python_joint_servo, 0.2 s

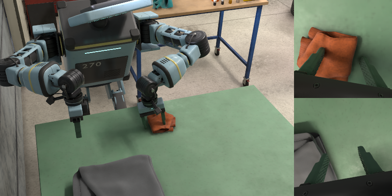R joints 133 33 -89 83 95 -95 -36, 598 -194 164, 9 -1 -100, -99 6 -9, 61. L joints 134 28 -112 104 93 -81 66, 498 148 24, 3 16 -99, -13 -98 -16, 74. Torso joints 350. Base. Camera 1702 -267 1091, -77 24 -59, 30 95 0
right.servo_j([2.317, 0.576, -1.555, 1.446, 1.650, -1.664, -0.633])
right.gripper.move(0.061)
left.servo_j([2.340, 0.493, -1.955, 1.818, 1.626, -1.405, 1.146])
left.gripper.move(0.074)
torso.move(0.350)
base.move(0.000, 0.000, 0.000)

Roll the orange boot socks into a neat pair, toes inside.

right.servo_j([2.317, 0.575, -1.555, 1.444, 1.650, -1.664, -0.633])
left.servo_j([2.337, 0.499, -1.958, 1.817, 1.622, -1.402, 1.140])
left.gripper.move(0.067)
